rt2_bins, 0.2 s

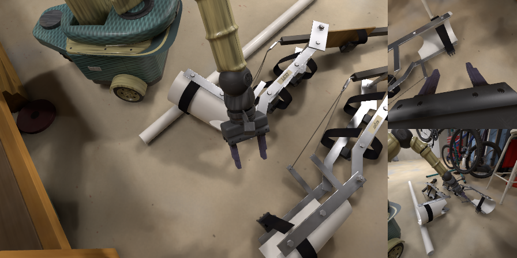R 491 -509 236, 26 -58 -77, -88 -47 6, 64. Camera 434 -731 871, -15 42 -89, 99 13 -11

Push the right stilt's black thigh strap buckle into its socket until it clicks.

0 142 96 123 125 128 146 107
